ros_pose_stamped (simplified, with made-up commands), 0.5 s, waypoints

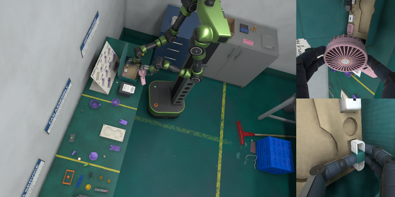R 521 -78 819, 53 -9 -84, 80 -26 54, 12, tips 0 11 132, 12 41 148, -12 41 149. L 408 134 1023, 72 -19 -67, -65 18 -74, 74, tips 0 47 145, 12 -44 147, -12 -45 147. Base. Camera 633 1208 2666, -14 -43 -89, -99 3 14
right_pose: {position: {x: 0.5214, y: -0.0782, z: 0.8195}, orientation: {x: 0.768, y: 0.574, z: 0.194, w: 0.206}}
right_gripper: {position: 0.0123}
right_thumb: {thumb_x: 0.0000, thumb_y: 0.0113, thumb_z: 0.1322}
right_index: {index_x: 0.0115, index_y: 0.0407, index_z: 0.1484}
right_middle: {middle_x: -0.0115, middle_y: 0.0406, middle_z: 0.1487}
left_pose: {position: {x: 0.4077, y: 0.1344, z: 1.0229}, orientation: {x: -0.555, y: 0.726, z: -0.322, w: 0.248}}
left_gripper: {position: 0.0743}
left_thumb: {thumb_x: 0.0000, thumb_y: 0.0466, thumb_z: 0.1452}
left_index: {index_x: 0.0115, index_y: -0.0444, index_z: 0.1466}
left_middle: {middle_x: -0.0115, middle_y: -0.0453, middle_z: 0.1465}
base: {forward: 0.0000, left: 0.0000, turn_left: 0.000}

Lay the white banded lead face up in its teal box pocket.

right_pose: {position: {x: 0.5189, y: -0.0794, z: 0.8149}, orientation: {x: 0.779, y: 0.589, z: 0.133, w: 0.167}}
right_gripper: {position: 0.0000}
right_thumb: {thumb_x: 0.0000, thumb_y: 0.0138, thumb_z: 0.1307}
right_index: {index_x: 0.0115, index_y: 0.0355, index_z: 0.1482}
right_middle: {middle_x: -0.0115, middle_y: 0.0356, middle_z: 0.1485}
left_pose: {position: {x: 0.4074, y: 0.1344, z: 1.0232}, orientation: {x: -0.555, y: 0.726, z: -0.321, w: 0.249}}
left_gripper: {position: 0.0597}
left_thumb: {thumb_x: 0.0000, thumb_y: 0.0310, thumb_z: 0.1436}
left_index: {index_x: 0.0115, index_y: -0.0318, index_z: 0.1455}
left_middle: {middle_x: -0.0115, middle_y: -0.0326, middle_z: 0.1455}
base: {forward: 0.0000, left: -0.0001, turn_left: 0.000}
